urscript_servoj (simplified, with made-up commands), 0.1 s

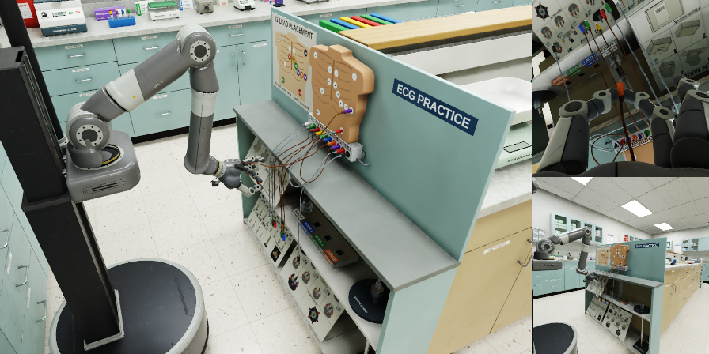R joints 3 55 3 137 20 -77 -38, 582 11 705, 81 3 -59, 29 84 45, 5, tips 0 -15 175, 30 94 176, 0 14 177, -30 95 176. Torso joints 684. Base. Camera 135 -1157 1580, 32 77 -56, 92 -39 -2
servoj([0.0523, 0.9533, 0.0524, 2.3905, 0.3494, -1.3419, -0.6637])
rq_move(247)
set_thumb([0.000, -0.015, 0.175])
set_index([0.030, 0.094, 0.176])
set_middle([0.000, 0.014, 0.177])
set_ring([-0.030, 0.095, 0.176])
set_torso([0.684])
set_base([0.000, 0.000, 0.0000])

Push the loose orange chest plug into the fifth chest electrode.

servoj([0.0588, 0.9370, 0.1345, 2.4195, 0.5310, -1.4549, -0.5669])
rq_move(255)
set_thumb([0.000, 0.012, 0.161])
set_index([0.030, 0.095, 0.176])
set_middle([0.000, -0.027, 0.152])
set_ring([-0.030, 0.094, 0.176])
set_base([0.000, 0.000, -0.0002])
